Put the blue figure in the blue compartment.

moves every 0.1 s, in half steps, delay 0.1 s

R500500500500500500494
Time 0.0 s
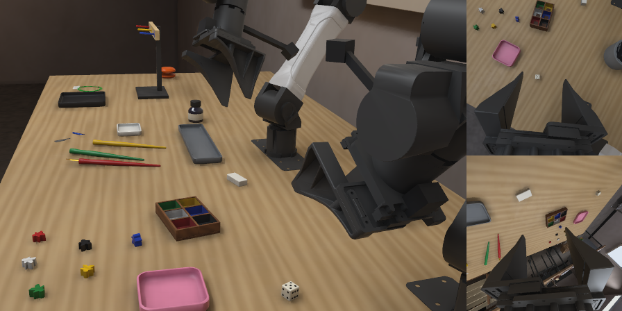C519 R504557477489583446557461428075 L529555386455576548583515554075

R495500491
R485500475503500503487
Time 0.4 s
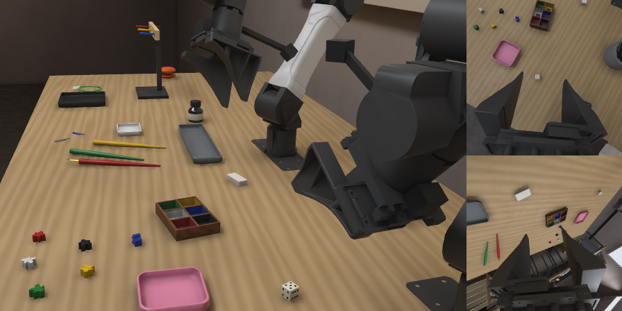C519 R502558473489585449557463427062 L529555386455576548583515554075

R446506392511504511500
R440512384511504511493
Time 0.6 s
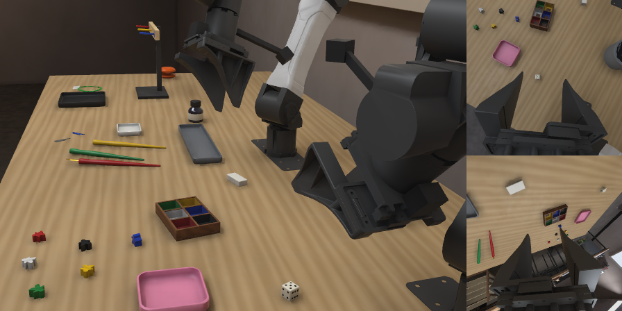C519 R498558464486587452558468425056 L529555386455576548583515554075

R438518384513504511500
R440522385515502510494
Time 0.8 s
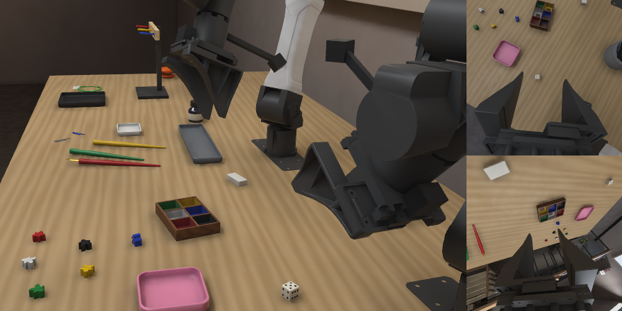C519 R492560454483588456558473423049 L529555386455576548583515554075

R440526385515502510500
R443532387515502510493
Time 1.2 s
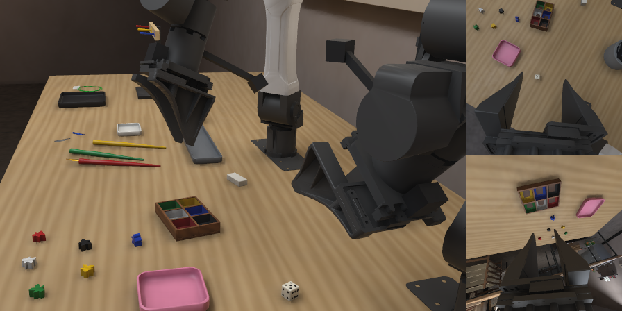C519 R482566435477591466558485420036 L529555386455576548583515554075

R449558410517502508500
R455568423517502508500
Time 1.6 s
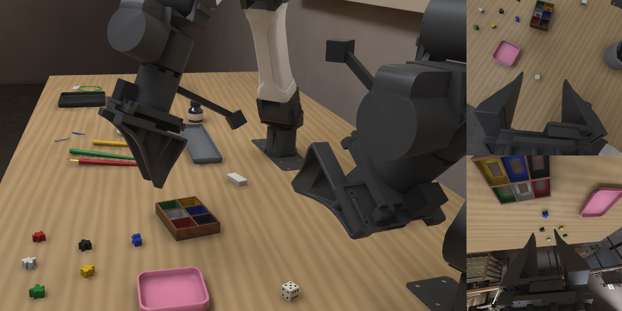C519 R473577421472593476558497419036 L529555386455576548583515554075

R483558467507500504500
R493550483504500501500
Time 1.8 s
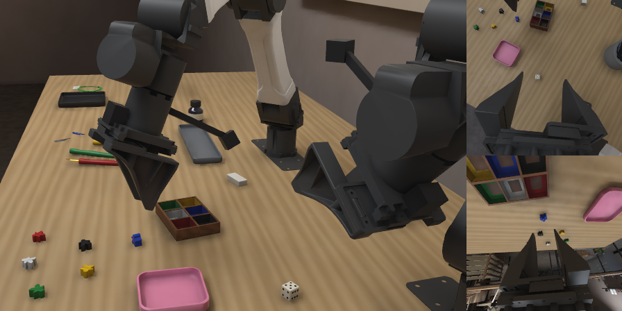C519 R471582418471593479558500418036 L529555386455576548583515554075

R497536490
hold
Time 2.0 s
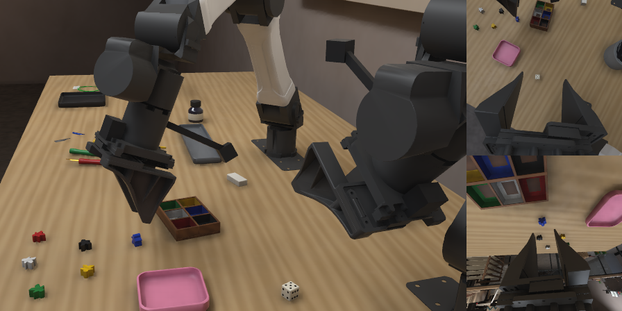C519 R471584417471593479558500418036 L529555386455576548583515554075

hold
R505518503504500499500
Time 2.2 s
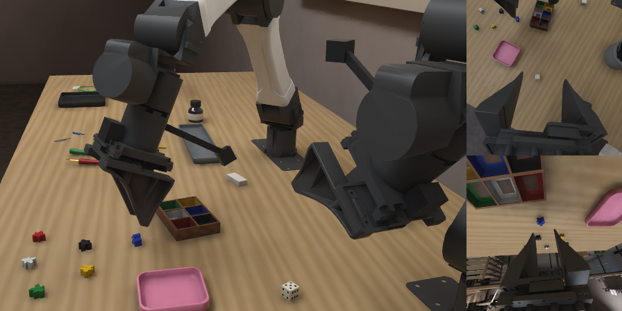C519 R470584416470593478558499418036 L529555386455576548583515554075

hold
R499520504503502497500
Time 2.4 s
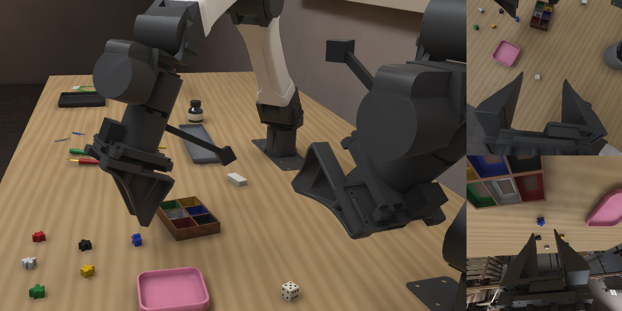C519 R471585417470593479558500418036 L529555386455576548583515554075

R494522508503504495500
R494534510506502492500
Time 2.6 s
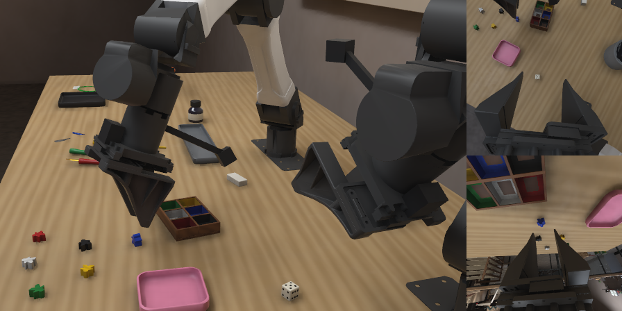C519 R470585417471593479557500418036 L529555386455576548583515554075

R493546514510498491500
R493550512
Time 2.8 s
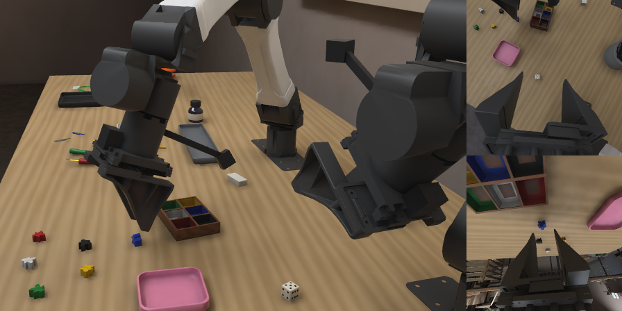C519 R470589418473595481558500418036 L529555386455576548583515554075

R491540505
R491526498
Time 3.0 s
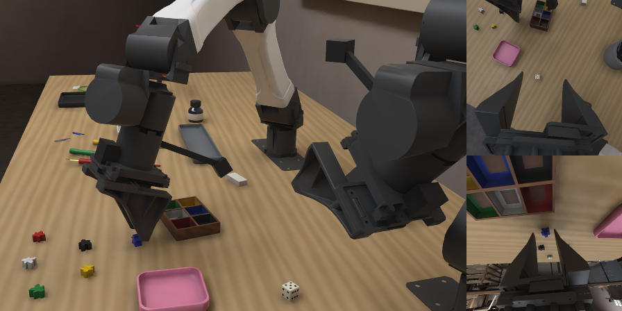C519 R469592418474595483558501419036 L529555386455576548583515554075

R495522497
R498520501501498498500
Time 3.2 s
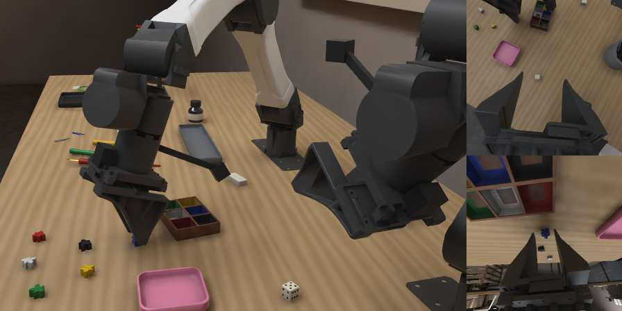C519 R469593418474595483558501418036 L529555386455576548583515554075

R498518501501498498464
hold
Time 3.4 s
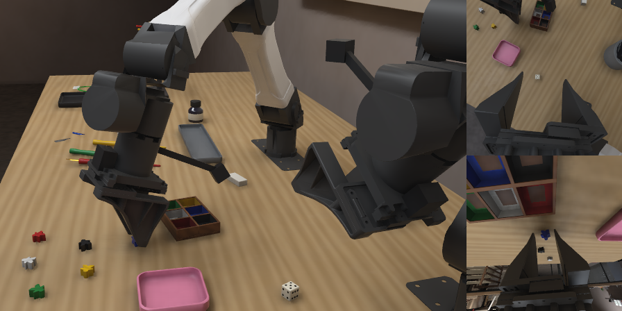C519 R469593418474595482558500419036 L529555386455576548583515554075

R499514502501500498500
hold
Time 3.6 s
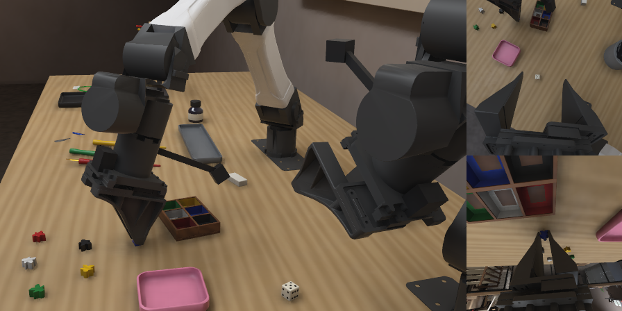C519 R469593418475595482558500419015 L529555386455576548583515554075

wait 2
R496484499498500501500
R496454501496500501500
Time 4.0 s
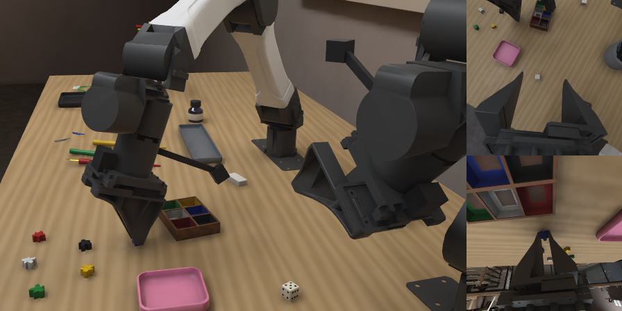C519 R469593418475595482558500419015 L529555386455576548583515554075

R509432510496502501500
R527418522496506501500
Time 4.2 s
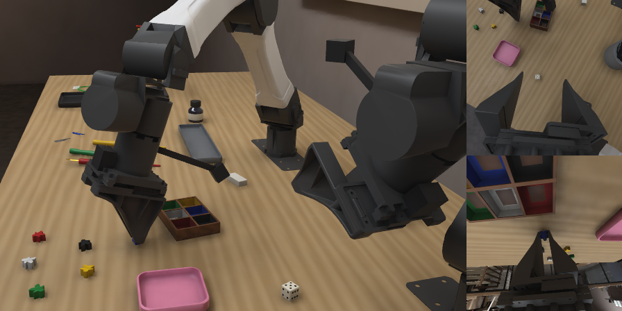C519 R469591419475595483558501419015 L529555386455576548583515554075

R548420539497510503500
R569436556497512503500
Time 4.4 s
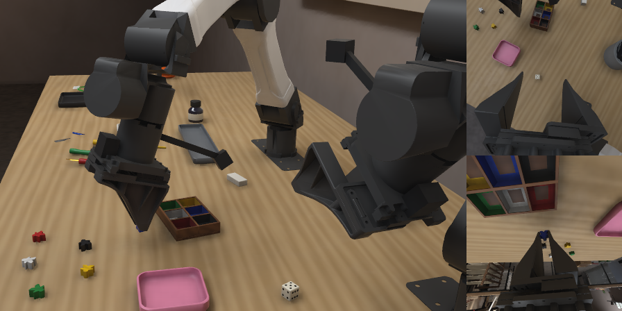C519 R472585421475595483556500417015 L529555386455576548583515554075

R582466565498510501500
R576494567499508498500
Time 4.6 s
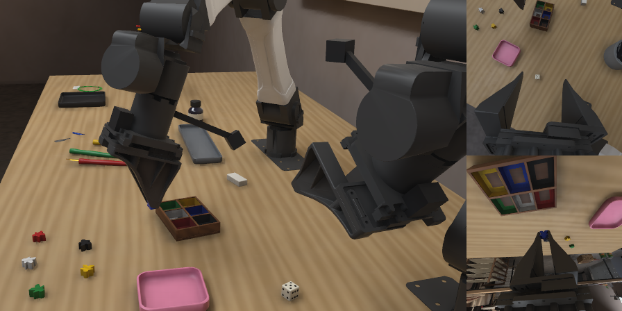C519 R478579426473595483553500415015 L529555386455576548583515554075

R558514555500508500500
R542522541500508500500
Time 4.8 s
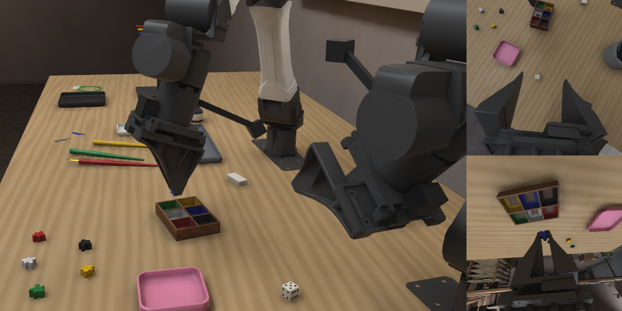C519 R485579432474595483552499414015 L529555386455576548583515554075

R525522524
R514516513
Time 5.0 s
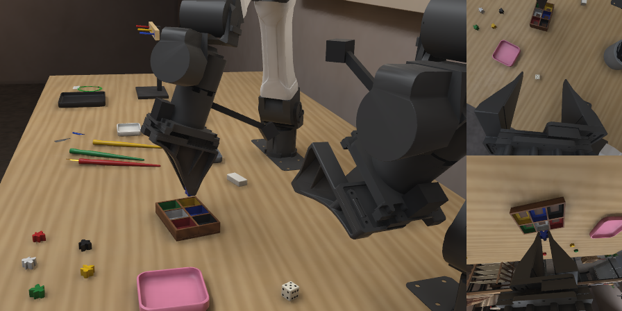C519 R489582435474595485550499413015 L529555386455576548583515554075

R505508505
hold
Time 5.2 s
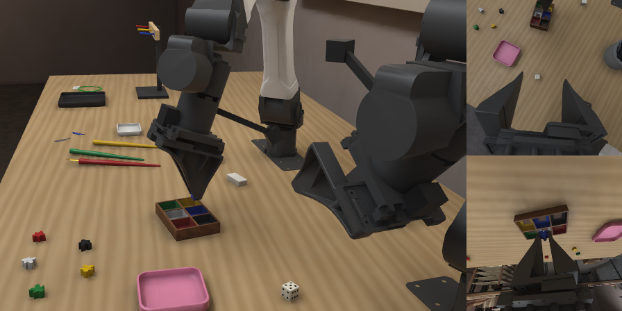C519 R489584436474595485549499413015 L529555386455576548583515554075

hold
hold
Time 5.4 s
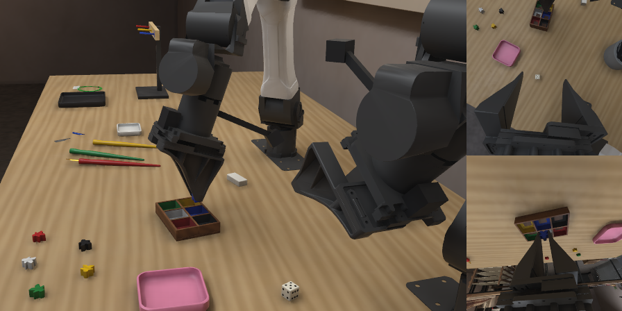C519 R490585436474595485550499413015 L529555386455576548583515554075

R501508502502500501500
R503520503504500499500
R503530505506500498500
R503538505
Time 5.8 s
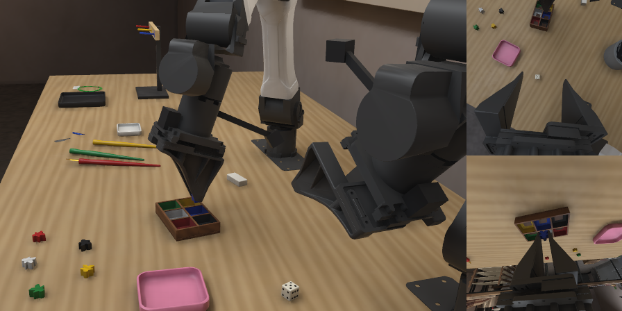C519 R490585436474596485550500413015 L529555386455576548583515554075

R501540504506500498500
R501536504
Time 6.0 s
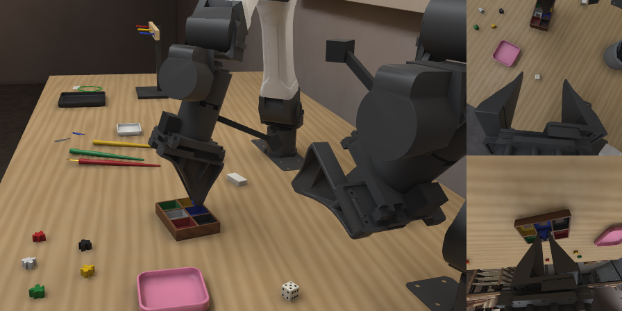C519 R490588437475596486549500413015 L529555386455576548583515554075

R503530503
R503526503
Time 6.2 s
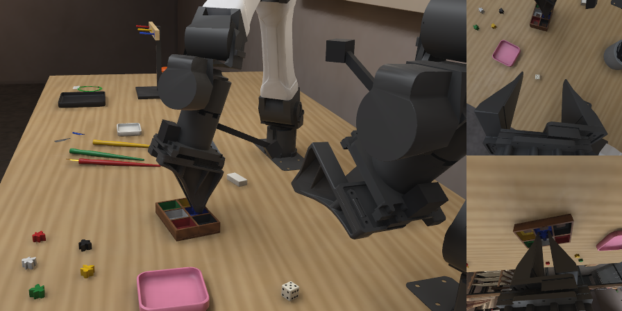C519 R490590437475596487549501413015 L529555386455576548583515554075

R501520504
R501518504
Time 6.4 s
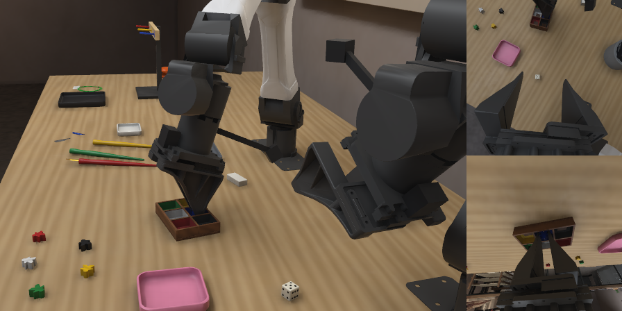C519 R490592437475596487549501413015 L529555386455576548583515554075

hold
hold
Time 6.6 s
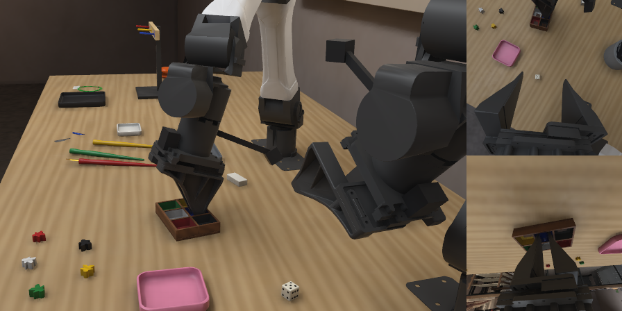C519 R490592437475596487550501413015 L529555386455576548583515554075

hold
R502512506502500499510
R502512506504500499503
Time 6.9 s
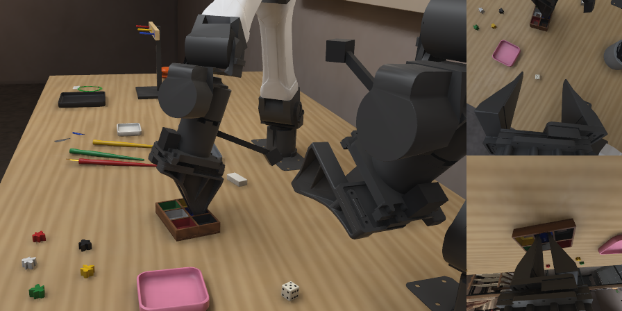C519 R490592437475596487549501413015 L529555386455576548583515554075

R502500501502500499500
R499478498499500502500
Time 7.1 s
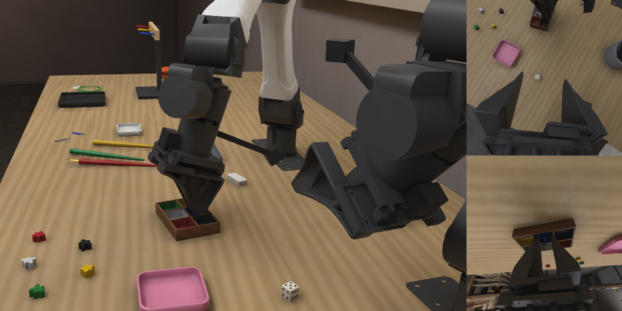C519 R490592437475596487549501413018 L529555386455576548583515554075

R499460496497500503500
R498444492
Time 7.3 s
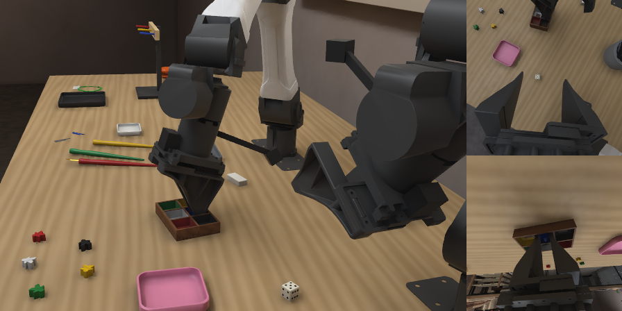C519 R490592437475596487549501413018 L529555386455576548583515554075

R498430492
R501420498
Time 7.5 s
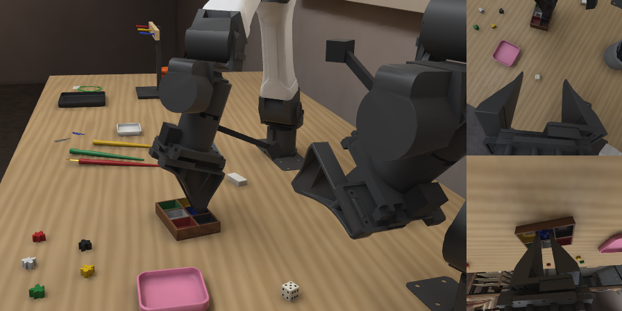C519 R490588437475596487549501413018 L529555386455576548583515554075

R507412511495500503540
R515410525497500503540
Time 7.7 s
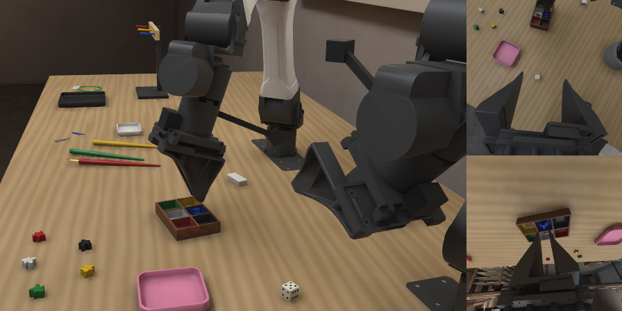C519 R490581437475596486550501413019 L529555386455576548583515554075

R520416538499502502540
R520430544500502500525
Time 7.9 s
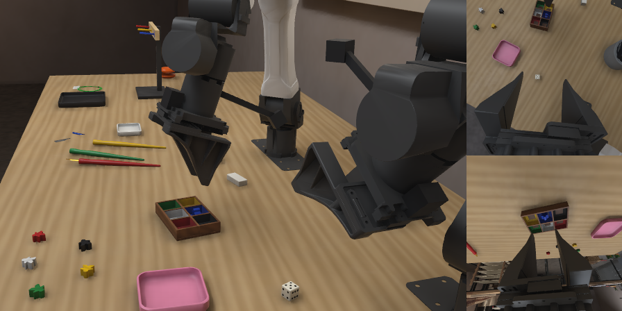C519 R492574440475596486550501413061 L529555386455576548583515554075

R516448543500504500500
R511466532
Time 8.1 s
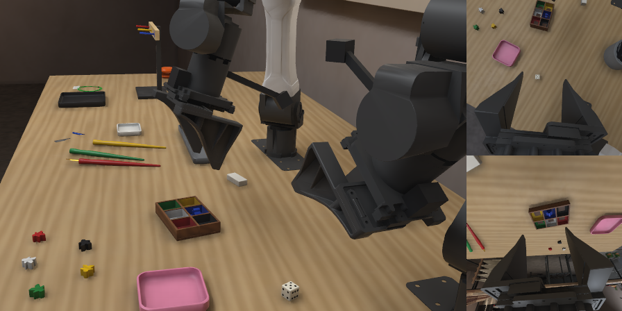C519 R493569445475596487549501413075 L529555386455576548583515554075

R506480521
R502490514500502500500
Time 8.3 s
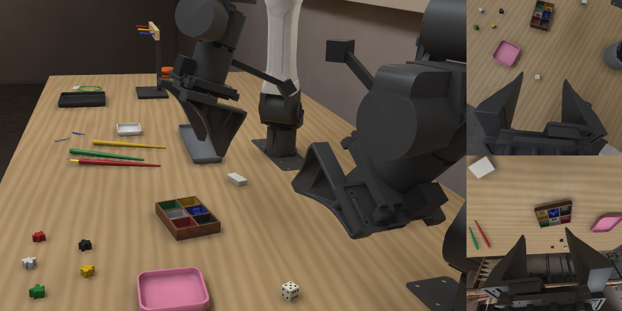C519 R494567447475596487549501413075 L529555386455576548583515554075

hold
hold
